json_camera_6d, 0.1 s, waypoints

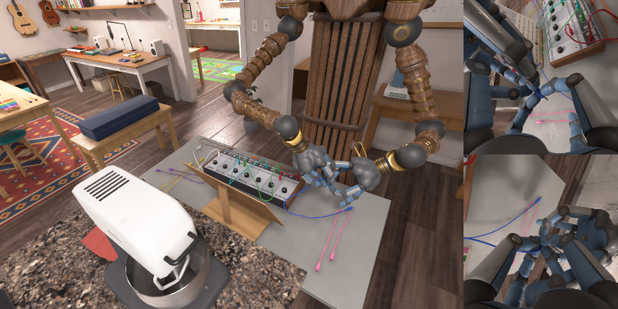R 359 100 915, 63 69 37, 40 13 -91, 2, tips 0 -11 177, 12 -1 177, -2 11 177, -10 0 178. L 377 122 929, -75 42 50, 19 -60 78, 6, tips 0 12 162, 117 0 176, 0 -14 162, -117 0 176. Base. Camera 879, -9 -80 -59
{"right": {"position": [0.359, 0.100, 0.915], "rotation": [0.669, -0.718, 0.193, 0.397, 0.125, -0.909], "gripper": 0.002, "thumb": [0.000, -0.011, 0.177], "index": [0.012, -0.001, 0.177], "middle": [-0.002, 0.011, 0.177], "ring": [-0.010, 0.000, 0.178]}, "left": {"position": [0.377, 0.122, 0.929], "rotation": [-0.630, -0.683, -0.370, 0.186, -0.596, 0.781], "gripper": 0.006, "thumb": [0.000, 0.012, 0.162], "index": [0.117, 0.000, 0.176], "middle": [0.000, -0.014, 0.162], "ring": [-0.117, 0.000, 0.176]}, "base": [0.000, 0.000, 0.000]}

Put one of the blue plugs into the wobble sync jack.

{"right": {"position": [0.359, 0.100, 0.914], "rotation": [0.670, -0.717, 0.193, 0.397, 0.125, -0.909], "gripper": 0.042, "thumb": [0.000, -0.030, 0.179], "index": [0.030, 0.001, 0.179], "middle": [0.000, 0.032, 0.179], "ring": [-0.031, 0.000, 0.179]}, "left": {"position": [0.377, 0.123, 0.929], "rotation": [-0.632, -0.684, -0.365, 0.197, -0.598, 0.777], "gripper": 0.000, "thumb": [0.000, 0.011, 0.161], "index": [0.123, 0.000, 0.174], "middle": [0.000, -0.012, 0.161], "ring": [-0.123, 0.000, 0.173]}, "base": [0.000, 0.000, 0.000]}
